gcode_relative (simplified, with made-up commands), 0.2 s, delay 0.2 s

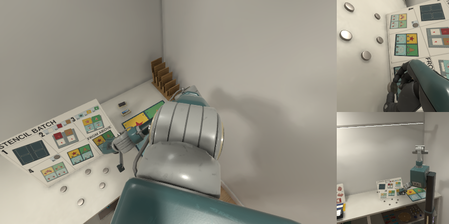R 401 -227 47, 7 -21 -98, 96 29 1, 13, tips 18 26 106, 18 65 108, 7 43 68, -10 41 61, -21 40 55. Base. Head -77 57. Camera 68 -73 786, 13 -53 -84, -97 -23 0

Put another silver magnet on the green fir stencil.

G91 G1 X-27.8 Y-38.2 Z1.2 A0.2 B0.0 C-10.7 S10.3
M100 (thumb) 0.2 1.2 -0.5
M100 (middle) 0.0 1.0 -1.9
M100 (ring) 0.1 1.2 -1.1
M100 (little) 0.0 0.8 -1.0
